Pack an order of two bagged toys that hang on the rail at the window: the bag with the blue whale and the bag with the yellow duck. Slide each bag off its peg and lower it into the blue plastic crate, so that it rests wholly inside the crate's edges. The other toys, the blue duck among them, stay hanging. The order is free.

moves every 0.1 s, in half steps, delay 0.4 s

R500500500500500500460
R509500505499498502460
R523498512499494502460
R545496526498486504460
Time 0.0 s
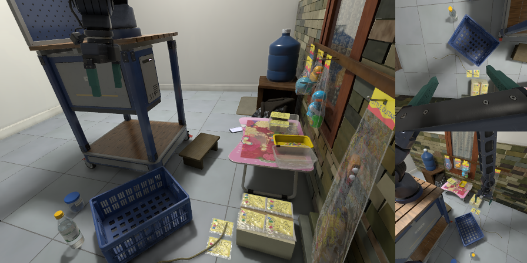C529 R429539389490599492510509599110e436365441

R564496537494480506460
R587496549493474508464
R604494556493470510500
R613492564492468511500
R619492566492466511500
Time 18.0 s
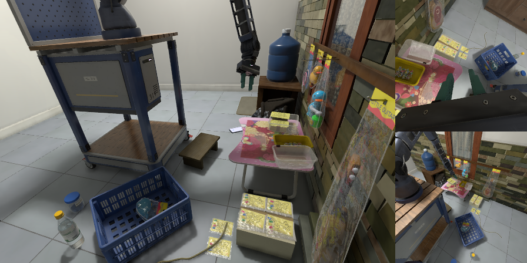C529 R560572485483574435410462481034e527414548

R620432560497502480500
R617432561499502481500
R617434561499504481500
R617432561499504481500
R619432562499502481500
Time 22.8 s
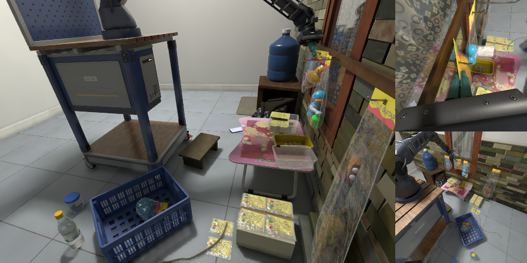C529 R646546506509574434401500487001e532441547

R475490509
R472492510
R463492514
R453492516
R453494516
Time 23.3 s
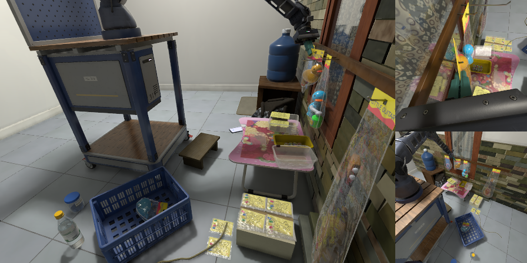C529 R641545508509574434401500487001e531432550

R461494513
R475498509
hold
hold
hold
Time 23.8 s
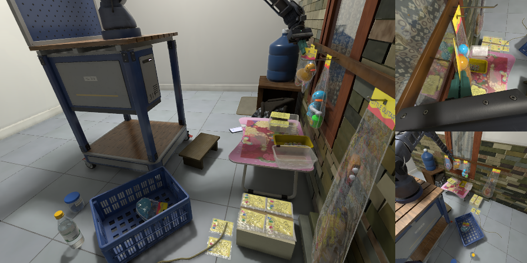C529 R633543511509574434401500487001e528422554

hold
R484500505500498504500
R464500508500494509500
R434504508499486515500
R409512501498480521500
R390524481496474528500
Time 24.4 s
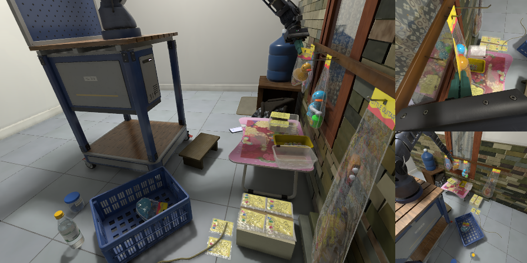C529 R631543512509574434401500487001e528421555

R380536460496472532500e484452505
R379544442496470532500
R380550431498472533500
R383552426498472533500
R383554423498472533500
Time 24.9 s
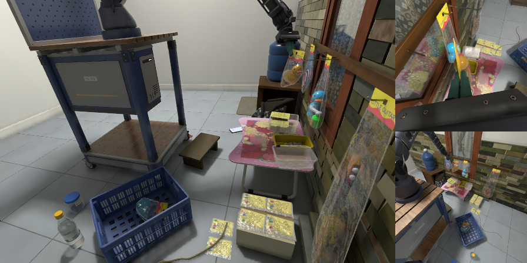C529 R617545512507575434403489477001e525412557

R384552424498470533500
R383552423498470533500
R384552424498472533500
R383552426500472534500
R384552424500472534500
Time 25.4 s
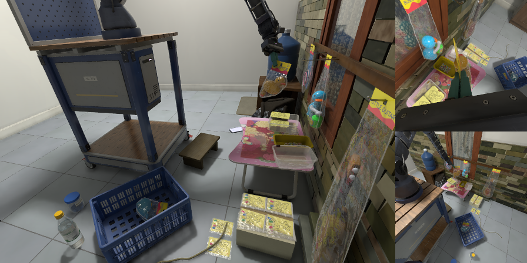C529 R591556497504574433417465457001e524407554

R384554424500472534500
R383554423501472532500
R383554423501472532500
R382552425501470532500
R382554425501470532500e516566520
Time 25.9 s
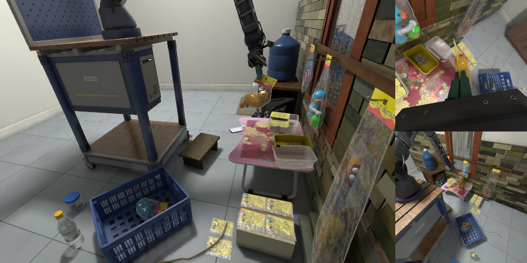C529 R567567481500574433438447442001e525410550

R384552424501470532500e516578529
R384552424501472532500e517592536
R384552424502472535500e516596525
R382552425502472535500e518578476
R384552424503474533500e517554418
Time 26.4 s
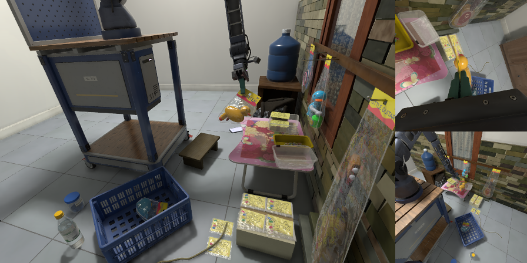C529 R543579465497574433465436431001e529422552

R382552425503476529500e515538376
R384552424503484520500e509532353
R382554427502492513500
R382554427
R382554432500502504500
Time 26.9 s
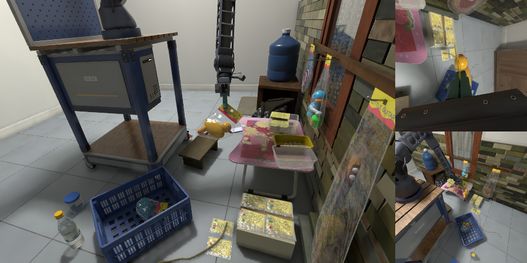C529 R522589450493574433492433427001e532435549

R380554433
R379554434499504502500
R376552435499506502500
R375552437
R376552440501506503500
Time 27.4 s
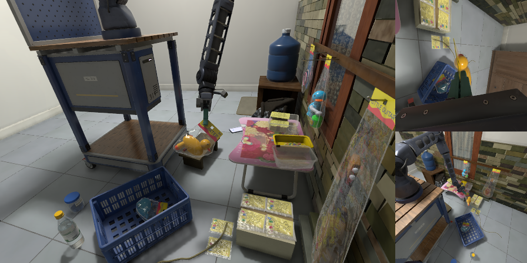C529 R498600435490574433504433426001e532442518

R374552443501506503500
R373552445499506502500e452572390
R372552447500506500500e446574394
R371554448500506500500e440576397
R371554448500506500500
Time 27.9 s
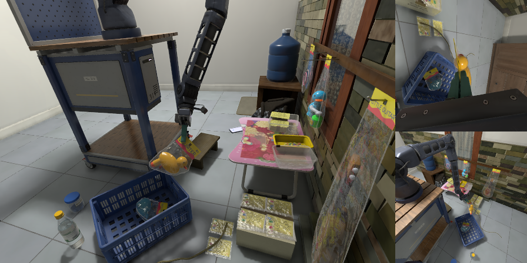C529 R473611421487573433502433426001e526455490

R375558450500506500500
R378566452500506500500
R389582458499506502500
R402596463499506502500
R424610473
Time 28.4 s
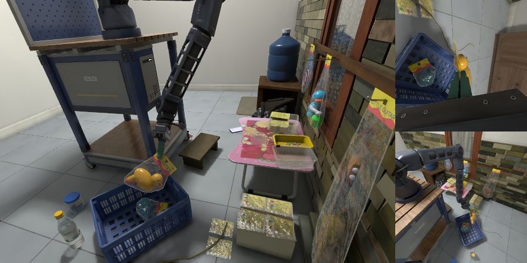C529 R444623409484573434499433426001e512473464

R442618478500504500500
R462626486
R477630492
R490632497
R497632501
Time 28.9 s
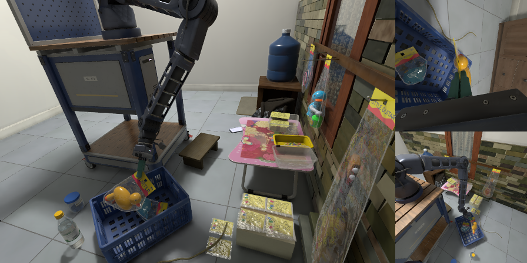C529 R423642401481573435497433426001e498495452

R499624502e440596506
R501612503e437582495
R499590502e443564492
R501570503e449548489
R501552503e448528474
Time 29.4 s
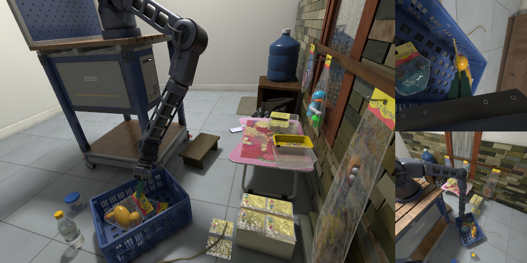C529 R420669399480573435496433426001e488518456

R500538500498500499533e445512459
R500524500e457506466
R498512499500500500500
hold
R500500500
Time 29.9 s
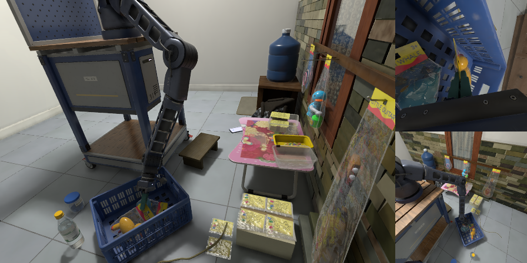C529 R420686399480573435496433426001e476527451

hold
hold
hold
hold
R503488511
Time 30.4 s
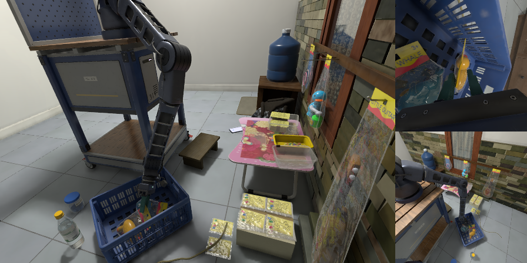C529 R419688399480573435496433426034e473528449

R506476522
R511460531
R511448533
R508428523
R504412514e535424478
R500394500e531408467
R498386492
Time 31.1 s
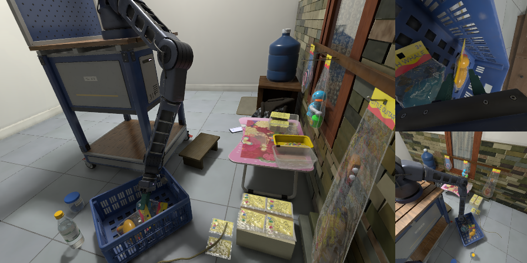C529 R421684403480573435496433426034e478523449

R495390488
R497404489
R498426492
R499448493
R498470495
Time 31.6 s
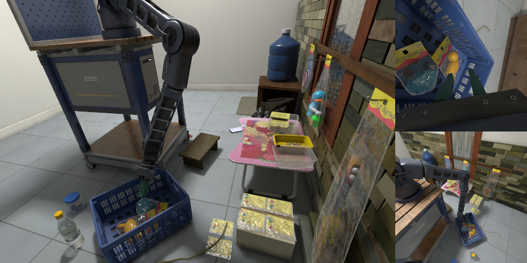C529 R421664404480573435496433426034e485505443

R499484497
hold
hold
hold
hold
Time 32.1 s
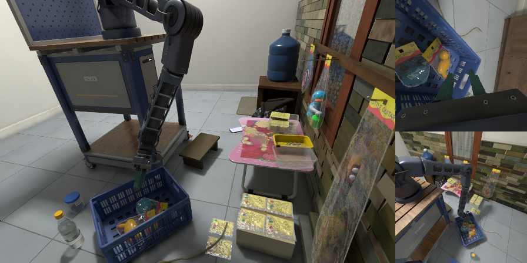C529 R421652403480573435496433426034e487496441

hold
hold
hold
hold
R500500500
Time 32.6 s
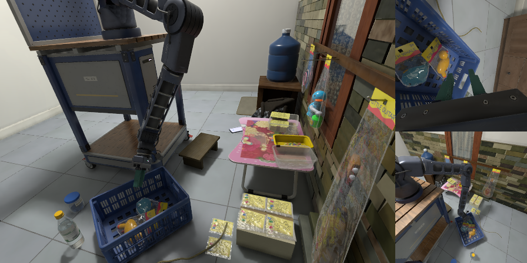C529 R421651403480573435496433426034e487496441

hold
hold
hold
hold
hold
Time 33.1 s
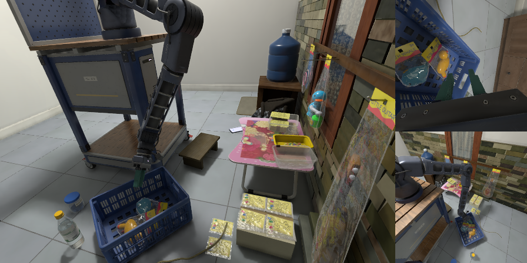C529 R421651403480573435496433426034e487496441

done
